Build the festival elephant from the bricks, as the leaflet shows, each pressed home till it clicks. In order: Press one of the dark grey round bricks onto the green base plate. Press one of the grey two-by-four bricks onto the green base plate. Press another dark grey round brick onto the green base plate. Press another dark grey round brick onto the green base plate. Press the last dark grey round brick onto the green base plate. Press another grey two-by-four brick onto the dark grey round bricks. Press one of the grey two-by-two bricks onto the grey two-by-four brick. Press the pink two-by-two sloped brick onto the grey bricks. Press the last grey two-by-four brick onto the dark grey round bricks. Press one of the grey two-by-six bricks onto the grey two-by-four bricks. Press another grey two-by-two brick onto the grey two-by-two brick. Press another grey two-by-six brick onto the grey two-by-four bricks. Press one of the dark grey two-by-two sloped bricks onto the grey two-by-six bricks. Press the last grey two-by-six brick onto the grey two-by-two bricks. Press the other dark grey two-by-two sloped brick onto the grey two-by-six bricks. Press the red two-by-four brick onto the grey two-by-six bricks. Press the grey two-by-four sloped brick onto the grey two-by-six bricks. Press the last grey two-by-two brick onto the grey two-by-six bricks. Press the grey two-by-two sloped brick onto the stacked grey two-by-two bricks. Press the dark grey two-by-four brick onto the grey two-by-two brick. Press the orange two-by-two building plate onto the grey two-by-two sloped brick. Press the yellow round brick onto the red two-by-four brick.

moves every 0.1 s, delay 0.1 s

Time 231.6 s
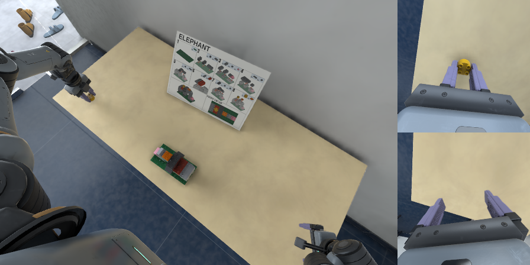C568 R590685223500600500508500600094e527650162 L371699376499600500540500592030e378578317

L547488465500503499500
L546488465499502499500
L546489466499502500500
L546489466499503500500
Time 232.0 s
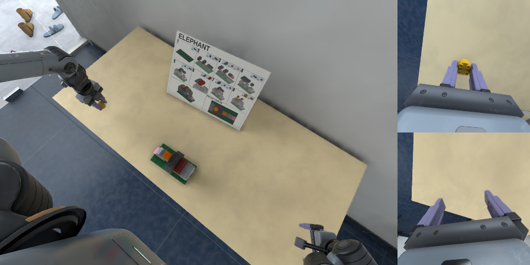C568 R590685223500600500508500600094e527650162 L391694361500600501543499590030e369572310

L546489465
L545489465499502499500
L545489466
L545488466500502500500
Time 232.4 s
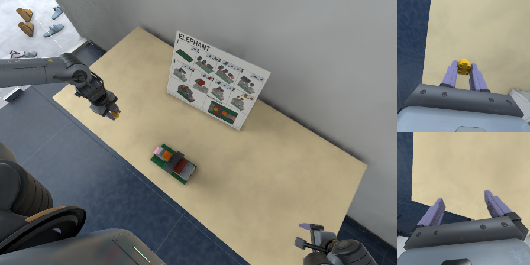C568 R590685223500600500508500600094e527650162 L413688343500600500547500589030e368571309

L545488466500503500500
L545489466499503500500
L545489466499502500500
L545488466499502500500
